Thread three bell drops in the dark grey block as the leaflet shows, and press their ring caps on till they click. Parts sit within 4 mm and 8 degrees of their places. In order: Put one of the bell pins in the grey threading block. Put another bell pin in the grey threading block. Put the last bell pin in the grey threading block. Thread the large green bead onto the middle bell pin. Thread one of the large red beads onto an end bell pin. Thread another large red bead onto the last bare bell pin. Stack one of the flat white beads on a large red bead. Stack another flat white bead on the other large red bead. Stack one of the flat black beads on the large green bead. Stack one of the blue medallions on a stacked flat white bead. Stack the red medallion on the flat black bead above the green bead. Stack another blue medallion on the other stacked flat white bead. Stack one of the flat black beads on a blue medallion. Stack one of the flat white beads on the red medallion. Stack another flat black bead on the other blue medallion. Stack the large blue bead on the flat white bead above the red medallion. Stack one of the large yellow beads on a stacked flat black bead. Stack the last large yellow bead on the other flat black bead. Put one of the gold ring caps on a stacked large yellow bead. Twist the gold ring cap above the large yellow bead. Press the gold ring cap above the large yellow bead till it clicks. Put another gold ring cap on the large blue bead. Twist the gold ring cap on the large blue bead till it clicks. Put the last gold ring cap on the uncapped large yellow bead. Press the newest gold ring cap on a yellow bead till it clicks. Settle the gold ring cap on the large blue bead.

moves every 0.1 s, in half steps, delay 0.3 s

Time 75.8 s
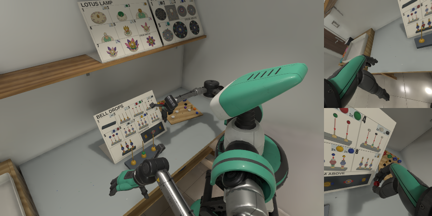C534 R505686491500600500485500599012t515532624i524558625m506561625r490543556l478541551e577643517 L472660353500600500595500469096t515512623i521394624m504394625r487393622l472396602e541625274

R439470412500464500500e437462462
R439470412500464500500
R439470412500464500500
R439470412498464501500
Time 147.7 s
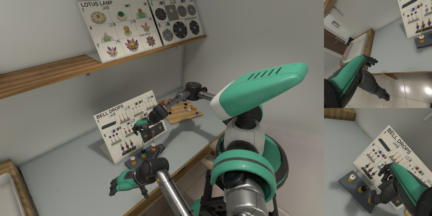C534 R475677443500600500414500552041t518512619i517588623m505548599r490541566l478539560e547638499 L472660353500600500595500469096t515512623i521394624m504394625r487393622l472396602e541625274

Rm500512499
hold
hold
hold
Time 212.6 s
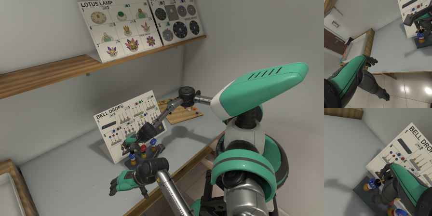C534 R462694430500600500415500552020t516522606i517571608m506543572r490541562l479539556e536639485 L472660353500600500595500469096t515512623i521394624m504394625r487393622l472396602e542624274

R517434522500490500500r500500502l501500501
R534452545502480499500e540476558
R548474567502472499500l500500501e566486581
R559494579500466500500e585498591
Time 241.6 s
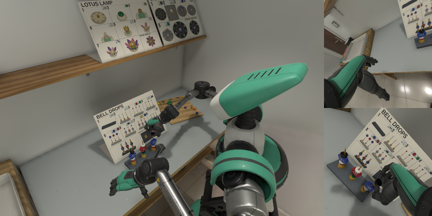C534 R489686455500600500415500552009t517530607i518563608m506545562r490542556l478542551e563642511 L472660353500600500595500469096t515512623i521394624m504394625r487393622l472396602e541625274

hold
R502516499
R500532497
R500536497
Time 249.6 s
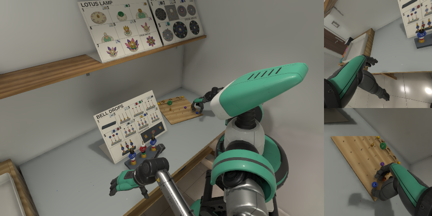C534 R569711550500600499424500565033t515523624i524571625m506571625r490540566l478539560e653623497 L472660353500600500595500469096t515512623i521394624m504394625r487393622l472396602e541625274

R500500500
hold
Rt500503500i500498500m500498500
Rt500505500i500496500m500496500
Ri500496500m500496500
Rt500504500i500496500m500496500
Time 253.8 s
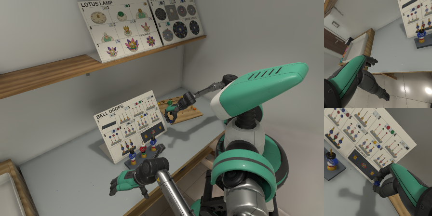C534 R513685485500600500418500558011t515534624i523557625m506562625r490543556l478542551e604636521 L472660353500600500595500469096t515512623i521394624m504394625r487393622l472396602e541624274

R429472419498496501500t499506498i500501500m500493497
R430472418500496500500t499507498
R430472418500496500500
R430472420500496503500
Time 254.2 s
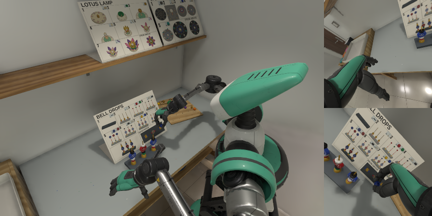C534 R498679468500600500417500556011t515534624i524557625m506562625r490543556l478542551e577636518 L472660353500600500595500469096t515512623i521394624m504394625r487393622l472396602e541625274

R437480428500496503500i500499500e424486444
R446492438t500509497i500498499e440488449
R464506459500498500500t500510497m499492496
R480514477
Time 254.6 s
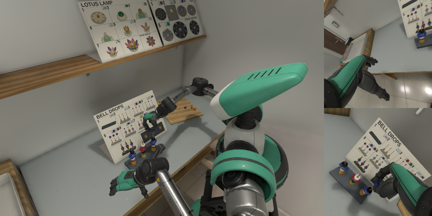C534 R484673451501600500415501553012t515533624i524558625m507562625r490543556l478542551e555635507 L472660353500600500595500469096t515512623i521394624m504394625r487393622l472396602e541625274

R493512492t500510497m499491496
hold
hold
hold
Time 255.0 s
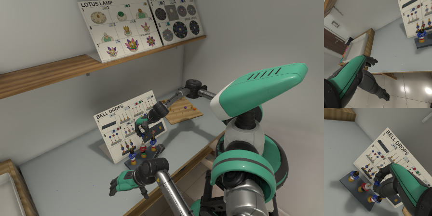C534 R475674441501600500415501552011t515534624i524557624m506562625r490543556l478542551e546634498 L472660353500600500595500469096t515512623i521394624m504394625r487393622l472396602e541625274

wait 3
R500502500
R500506497
R499510496
R499512496
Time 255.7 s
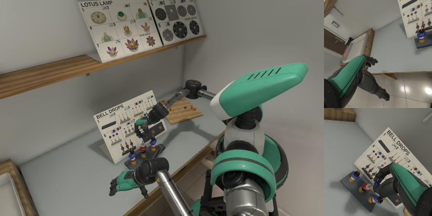C534 R475674441500600500415500552011t515534624i524557624m506562625r490543556l478542551e546634498 L472660353500600500595500469096t515512623i521394624m504394625r487393622l472396602e541625274

R500512497
R500510500
R500510500
R498510501
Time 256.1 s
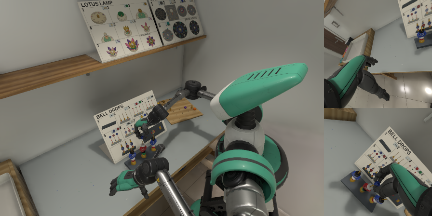C534 R475676440500600500415500552011t515534624i524557624m506562625r490543556l478542551e546635498 L472660353500600500595500469096t515512623i521394624m504394625r487393622l472396602e541625274

R500510503
R500510506
R500510506
R498510501
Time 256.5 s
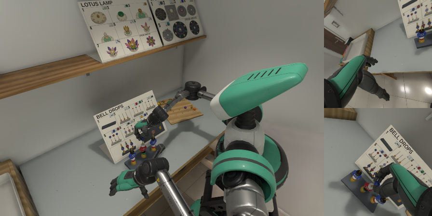C534 R475679440500600500415500552011t515534624i524557624m506562625r490543556l478542551e546636498 L472660353500600500595500469096t515512623i521394624m504394625r487393622l472396602e541625274

R500510500
R502506499
R502502499
hold
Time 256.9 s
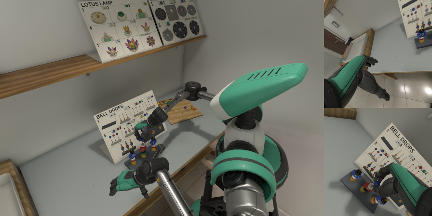C534 R475681441500600500415500552011t515534624i524557624m506562625r490543556l478542551e546637498 L472660353500600500595500469096t515512623i521394624m504394625r487393622l472396602e541625274

hold
R500510500
R500520500
R500524500
R500518500
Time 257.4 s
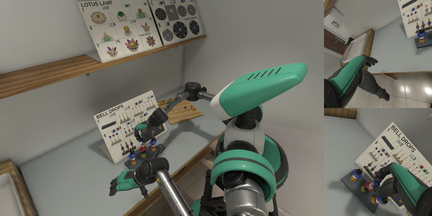C534 R475682441500600500415500552011t515534624i524557624m506562625r490543556l478542551e546638498 L472660353500600500595500469096t515512623i521394624m504394625r487393622l472396602e541625274

hold
Rt499511497m500490496
hold
hold
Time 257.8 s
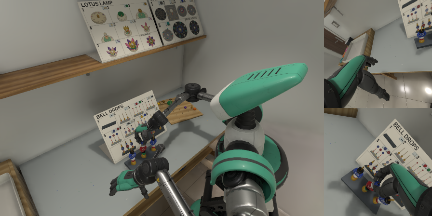C534 R475686441500600500415500552011t515534624i524557624m506562625r490543556l478542551e546640498 L472660353500600500595500469096t515512623i521394624m504394625r487393622l472396602e541625274

R500500500t499505498m500495498
Rt500500499m499500500
Rt500499500i500501500m500501500
Rt500499500i500502500m500502500
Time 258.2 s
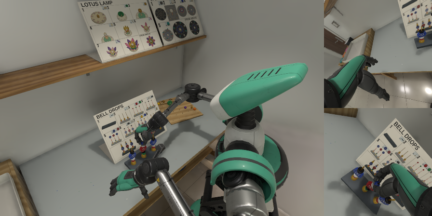C534 R475686441500600500415500552010t515534624i524557624m506562625r490543556l478542551e546640498 L472660353500600500595500469096t515512623i521394624m504394625r487393622l472396602e541625274

Rt500498500i500503500m500502499
Rt500497500i500504500m500503500
Rt500491500i500510501m500508500r500500503l500498502
Ri500510501m500506500r500499504l500499503
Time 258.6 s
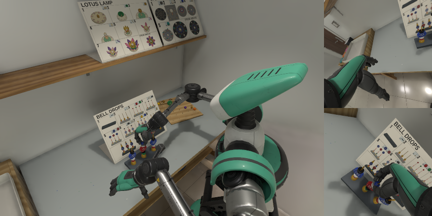C534 R475686441500600500415500552014t515532624i524558624m506564625r490543556l478542551e546640498 L472660353500600500595500469096t515512623i521394624m504394625r487393622l472396602e541625274

Rr500498507l501498505
Ri500504500l500499503
Rm501500500r500501503
Rr500500502l500500502
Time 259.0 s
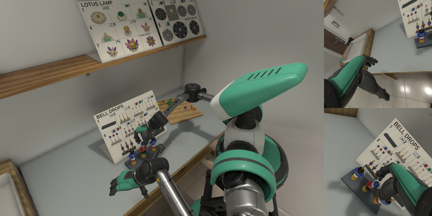C534 R475686441500600500415500552029t515525624i524567625m506571625r490542558l478541553e546640498 L472660353500600500595500469096t515512623i521394624m504394625r487393622l472396602e541625274

R500490500r500500502
R500470500r500499503e500482500
R505456506l500500502e504474505
R512450516500502500500
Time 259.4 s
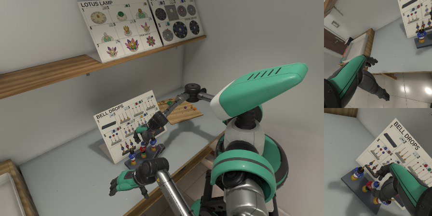C534 R475686441500600500415500552033t514523624i524571625m506571625r490542563l478540556e546640498 L472660353500600500595500469096t515512623i521394624m504394625r487393622l472396602e541625274

R526460539500506500500
R540472566500510500500l501499501
R552484587500514500500
R556490594500514500500e580496558
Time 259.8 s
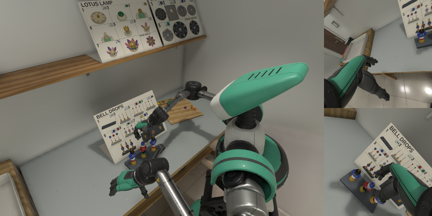C534 R476679442500600500415500552033t515523624i524571625m507571625r490541566l478540559e547636499 L472660353500600500595500469096t515512623i521394624m504394625r487393622l472396602e541624274

R558494596500514500500e586494552
R558496596502514499500e591496546
R558496596502514499500e597498540
R559496595500514497500e598494533
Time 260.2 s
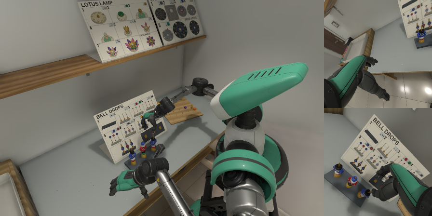C534 R485675459499600500420500560033t515523624i524571625m507571625r490541566l479539560e560635510 L472660353500600500595500469096t515512623i521394624m504394625r487393622l472396602e541625274

R558498596499514498500
R556496597500514500500
R556500597502516499500
R553502597502516499500
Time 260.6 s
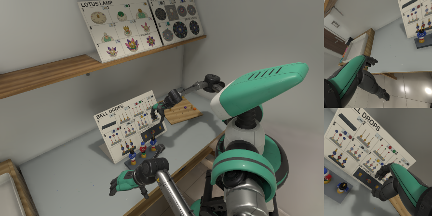C534 R497674479500600500426500567033t515523624i524571625m507571625r490540566l479539560e580634519 L472660353500600500595500469096t515512623i521394624m504394625r487393622l472396602e542624274

R552504598502514499500
R550506600500514500500
R549508601500514500500
R546512601500514500500
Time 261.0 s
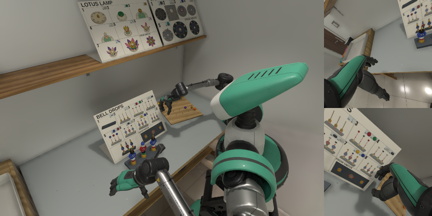C534 R509674499500600500434500575033t515523624i524571625m507571625r490540566l479539560e601634521 L472660353500600500595500469096t515512623i521394624m504394625r487393622l472396602e542624274

R544514602500514500500
R542516602502514499500
R540518603502516499500
R540520603500516500500
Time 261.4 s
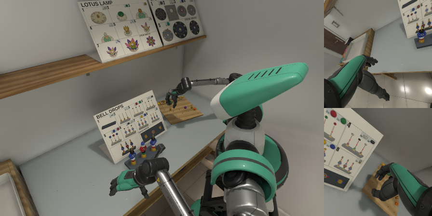C534 R518676520500600499442500581033t515523624i524571625m507571625r490540566l479539560e617633519 L472660353500600500595500469096t515512623i521394624m504394625r487393622l472396602e542624274

R537522603501514502500e522504494
R534522603503514500500
R533524604503514500500
R532528603500514500500
